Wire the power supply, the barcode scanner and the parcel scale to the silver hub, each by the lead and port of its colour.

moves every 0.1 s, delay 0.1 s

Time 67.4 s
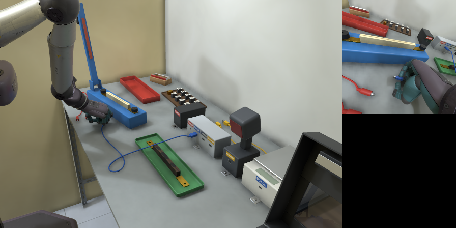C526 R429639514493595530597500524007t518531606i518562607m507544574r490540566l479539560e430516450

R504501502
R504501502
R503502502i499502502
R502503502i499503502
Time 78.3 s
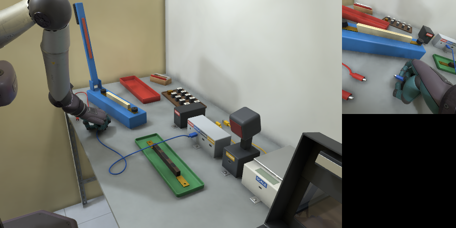C526 R427642505490595529595501531008t517531607i518564608m507543574r490540566l479539559e427518440

R499501500
hold
Rt500502500i501495500
Ri501495500
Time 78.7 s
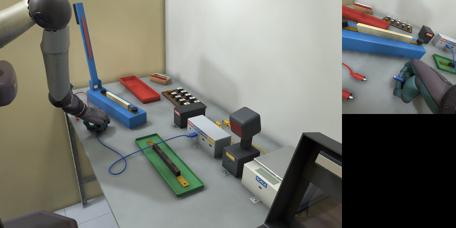C526 R427642505490595529595501531002t518535606i518559608m507543574r490540566l479539559e427518440

Rt500497500i501495500
R500499500t500498500i500500499
R499497500t501508495i501492495m500500499r500500499l500501499
R499491500t502519489i503485489m500500497r500500497l501501498
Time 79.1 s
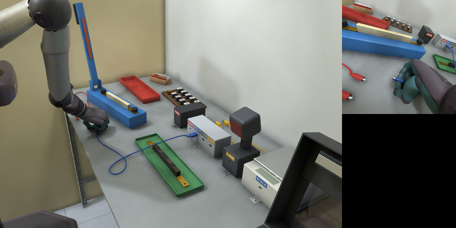C526 R427642505490595529595501531001t518533606i519555607m507543574r490540566l479539559e427518440

R499485500t502521487i504482487l501500497
R499477499t501515491i503485490m500500497r500500497l501501497
R499472500t501512494i502488493m500500497r500500497
R499470500t501510495i502489494m500500497r500500497l500500498
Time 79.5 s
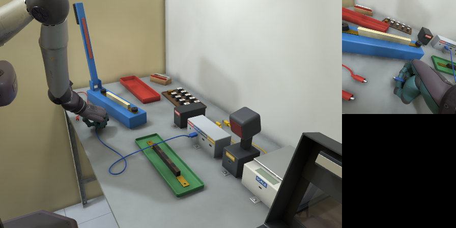C526 R427637505490595529595501531000t518536606i519555607m507543570r490540562l479540556e425511440

R499472500m500500497r500500497l500500498
R499478500m500500497l500500498
R499484500t501511494m500500497r500501497l500501498
hold
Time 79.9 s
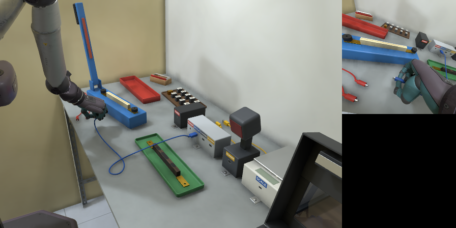C526 R427628505490595529595501531000t518536606i519555608m507544567r490540559l479540553e420501441

Rm500500497l500501498
hold
Ri502489493m500501498r499501499l500501499
hold
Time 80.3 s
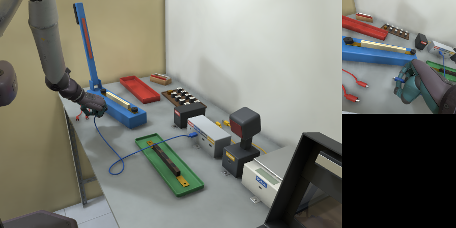C526 R427627505490595529595501531000t518536606i519555608m507544563r490541557l478541551e419501441

hold
Rm500501500r500502499
hold
R500500500500501500500
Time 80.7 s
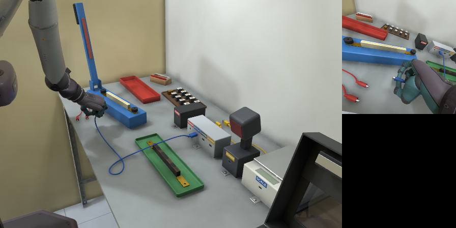C526 R427627505490595529595501531000t518536606i522554608m507545563r490543556l478542551e419501441

R502503500499502499500
R504508500498503499500
R504516500497504498500
R504523500498504499500e517526507
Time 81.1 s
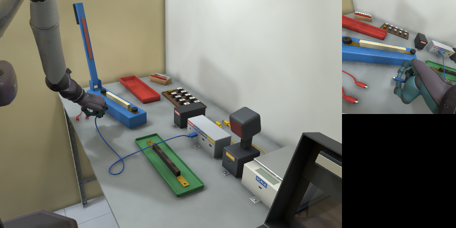C526 R428628505491596528596500528000t518536606i522554608m507545563r490543556l478542551e422503443

R502526500498503499500e517531503
R501525499e514530500
R500522499e511526500
R499518499t502510495e509521500
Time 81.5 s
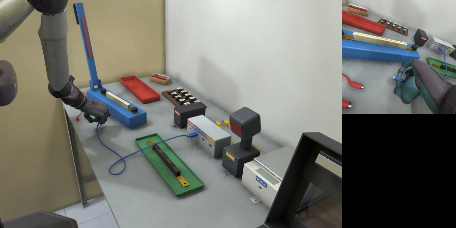C526 R429638505493596526597500525000t518536606i522554608m507545563r490543556l478542551e427512444

R499513500e506516500
R499509500e504511500
Re502506500
hold
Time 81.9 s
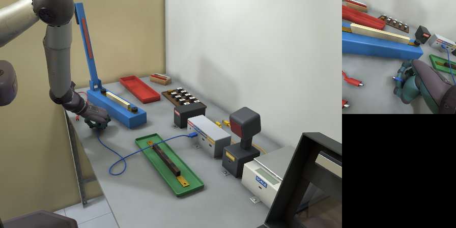C526 R429641505493596526597500525000t518536606i522554608m507545563r490543556l478542551e428517444

hold
hold
Rt502507496i499491494
Rt500502499i499498499
Rt500499500i500501500
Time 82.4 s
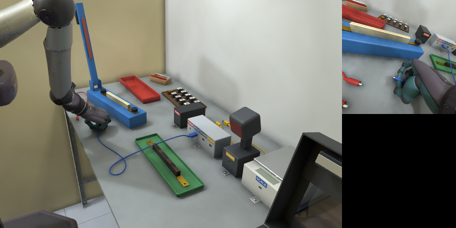C526 R429642505493596526597500525000t519536606i522554608m507545563r490543556l478542551e428517444

Rt500497500i501504500
Rt500495500i501507500m500500501
Rt499493501i499509500m500499505r500499502l500500503
Rt499498500i497506500m500498507r500498506l501498505
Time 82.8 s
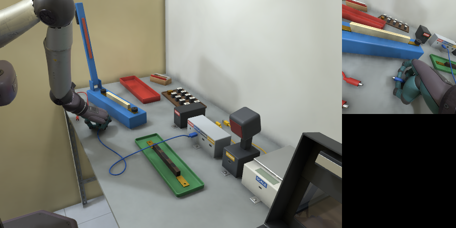C526 R429642505493596526597500525006t518532606i522559608m507545563r490543556l478542551e428517444

Rm500498508r500498504l500499503
Ri498500500m500500506r500498506l501498505
Rt500501500i498499500r500499505
R499499500501500500500m499501502
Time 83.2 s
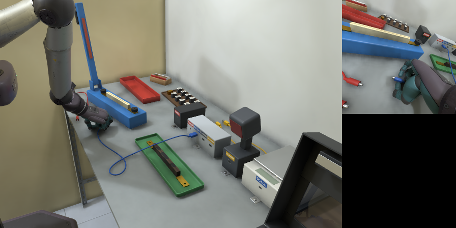C526 R429642505493596526597500525008t517531606i519563608m507544573r490540563l479539558e428517444

R499495500i499500500l500500502
R498490500m500500501r500500501
R499479500r500500501
R499471499500499500500
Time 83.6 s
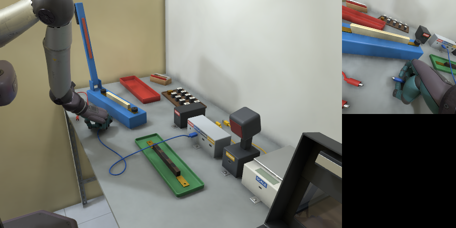C526 R429640505493596527597500525008t517531606i518563608m506544574r490540565l478539559e427514443

R502467494501498500500
R503471488502497500500
R504481484503496501500
R504491484503496501500
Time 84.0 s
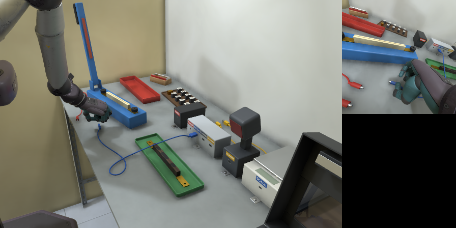C526 R430629502492596528596499528008t517531606i518563608m507544574r490540566l478539560e420503439

R502497489
hold
hold
hold
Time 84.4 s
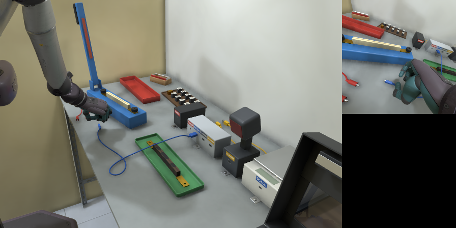C526 R431629500491595530595500530008t517531606i518563608m507544574r490540566l478539560e418503434

hold
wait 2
R497504502501499496500
R494509505502498493500
R490516509504496488500
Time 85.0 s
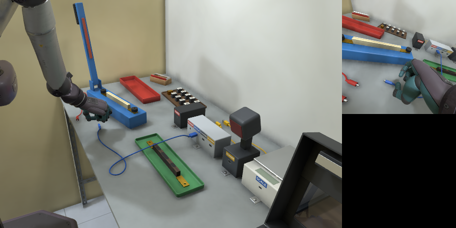C526 R430631501495595531595495532008t517531606i518563608m507544574r490540566l478539560e419505433

R488519511505495485500
R488519512505494485500
R490517510505495487500
R493515507503497491500
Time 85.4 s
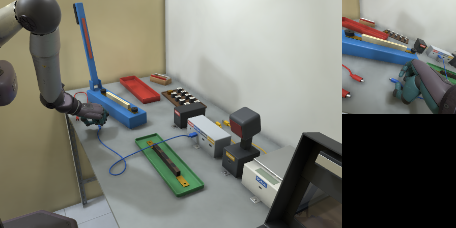C526 R428637505508593536591478537008t517531606i518563608m507544574r490540566l478539560e425522430

R496514503
R498510501
hold
R500501500
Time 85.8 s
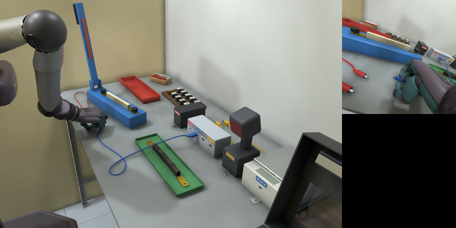C526 R427640505510592537590475537008t517531606i518563607m507544574r490540566l478539560e426529429

R502501501
R503501502
R504501502
R503502501
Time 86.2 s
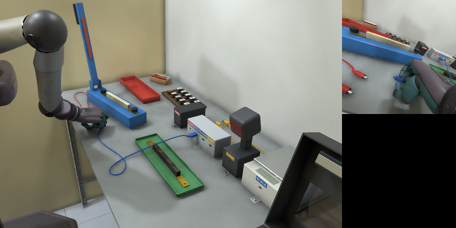C526 R428640506510592537590475537008t517531606i518563607m507544574r490540566l478539560e426529430

R503502501
Ri500500501
Ri500499501
hold
